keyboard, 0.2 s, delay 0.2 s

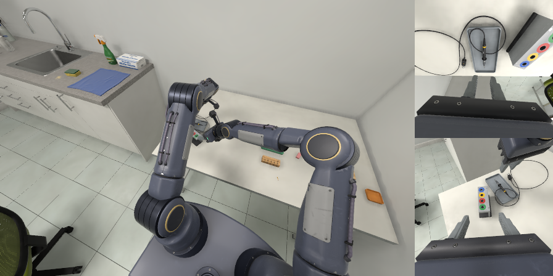R -13 592 501, -51 70 50, 70 1 71, 68. L -80 605 698, -42 88 21, -47 -1 -88, 28. Camera 735, 0 78 62, 100 0 0

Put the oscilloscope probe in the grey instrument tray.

esc
